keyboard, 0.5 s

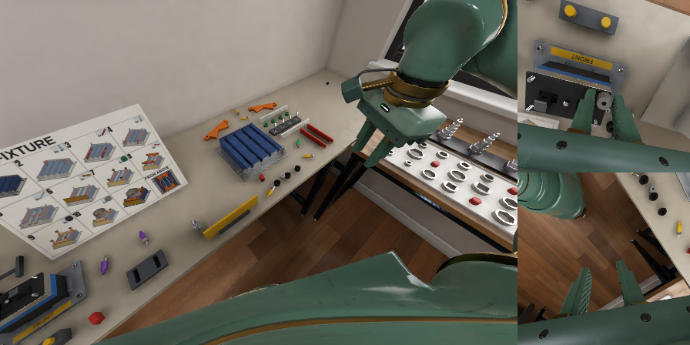R 217 256 244, 0 100 0, -22 0 98, 34. L -566 454 -41, 0 100 -1, -75 0 -67, 23. Base. Camera 553, 0 80 61, 100 0 0

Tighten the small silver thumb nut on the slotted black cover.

L> s1 e60 x11
